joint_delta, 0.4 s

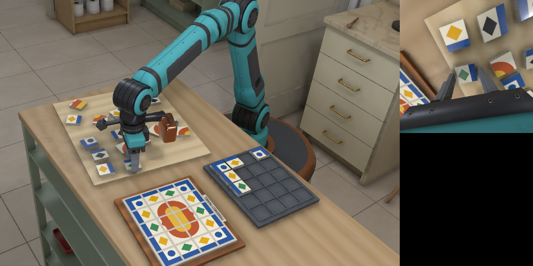R joints -11 20 82 -1 78 -143, 838 137 891, 0 0 -100, -42 -91 0, 53. Camera 1524 989 1824, -60 -53 -60, -71 70 9

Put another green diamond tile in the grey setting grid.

R500499507499490501482
